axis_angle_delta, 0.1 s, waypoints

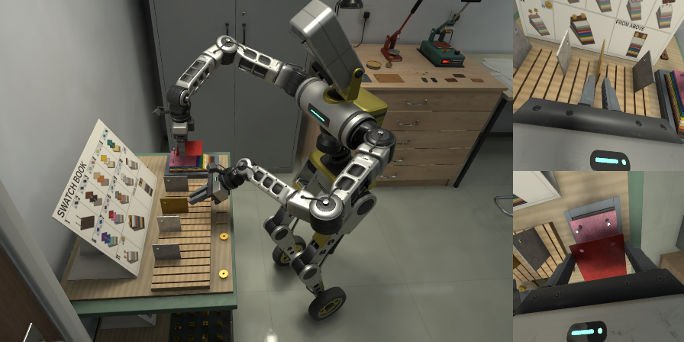R 508 -250 120, 0 0 -100, -40 -92 0, 89. L 565 -2 98, 76 -32 -56, -40 -92 -2, 14. Base. Camera 801 786 915, -39 -65 -65, -88 47 5

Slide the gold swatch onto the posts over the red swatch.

right position: 0.0 0.0 -0.2; rotation: 0.03 -0.23 -0.97 0.3; gripper: 7.5
left position: 1.9 -0.8 -1.5; rotation: -0.64 0.58 -0.50 0.2
base: 0.0 0.0 0.0
